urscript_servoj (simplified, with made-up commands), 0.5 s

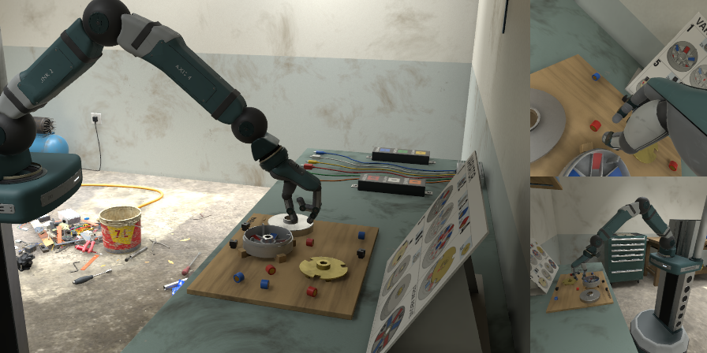R joints 1 40 91 12 7, 714 7 905, 0 7 -100, 99 -11 -1, 9, tips 15 29 124, 15 64 125, 6 43 74. Torso joints 601. Base. Camera 773 -1189 1382, -11 95 -31, 99 12 0
servoj([0.0177, 0.7050, 1.5851, 0.2105, 0.1141])
rq_move(231)
set_thumb([0.015, 0.029, 0.124])
set_index([0.015, 0.064, 0.125])
set_middle([0.006, 0.043, 0.074])
set_torso([0.601])
set_base([0.000, 0.000, 0.0000])

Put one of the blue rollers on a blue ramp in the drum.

servoj([-0.0338, 1.0485, 0.9907, 0.4413, 0.2690])
rq_move(229)
set_index([0.015, 0.064, 0.126])
set_middle([0.006, 0.044, 0.074])
set_base([0.000, 0.000, 0.0004])
